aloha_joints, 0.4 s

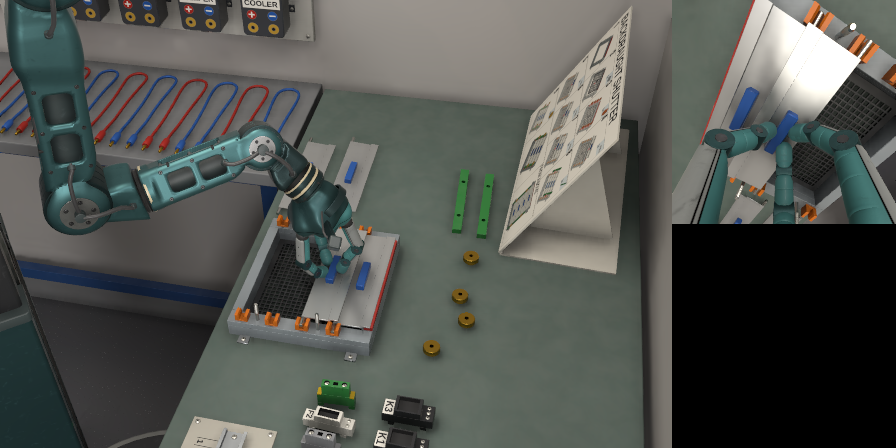R joints 6 -13 112 -26 -61 -142, 376 -82 60, 9 -5 -99, -77 63 -10, 14, tips 0 -18 152, 13 7 150, -12 7 151. Torso joints 829. Base. Camera -22 -1006 1022, 31 69 -66, 90 -44 -4
[0.111, -0.221, 1.962, -0.452, -1.070, -2.476, 0.10, 0.000, -0.018, 0.152, 0.013, 0.007, 0.150, -0.012, 0.007, 0.151, 0.829, 0.000, 0.000, 0.000]

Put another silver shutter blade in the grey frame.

[0.104, -0.220, 1.955, -0.458, -1.068, -2.467, 0.00, 0.000, -0.010, 0.149, 0.013, 0.002, 0.149, -0.010, 0.002, 0.149, 0.829, 0.000, 0.000, 0.000]
